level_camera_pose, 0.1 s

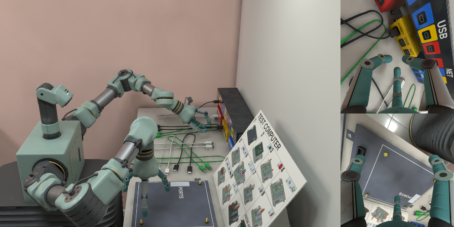R -81 722 960, 0 100 0, -2 0 100, 142, tips 0 -82 147, 71 41 147, -71 41 147. L 163 746 1520, 80 60 6, 60 -80 5, 27, tips 0 21 146, 19 -11 146, -18 -11 147. Base. Camera 805, 0 41 91, 100 0 0
R480680490500600500498500600142t500500500i500500500m500500500 L541686630580560506560420505027t500500500i500500500m500500500 B500500500

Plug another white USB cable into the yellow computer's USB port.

L532685619580559505559419504027t500501500i499501500
